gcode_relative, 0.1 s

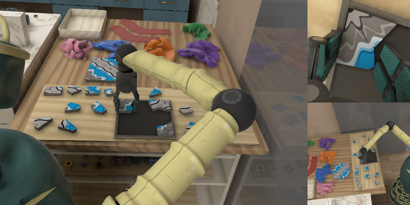R 645 172 860, 0 -1 -100, 66 -75 0, 63. Base. Camera -63 -492 1615, 64 47 -60, 63 -77 6

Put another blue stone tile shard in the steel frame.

G91 G1 X0.0 Y0.0 Z0.0 A0.0 B0.0 C0.0 S73.7
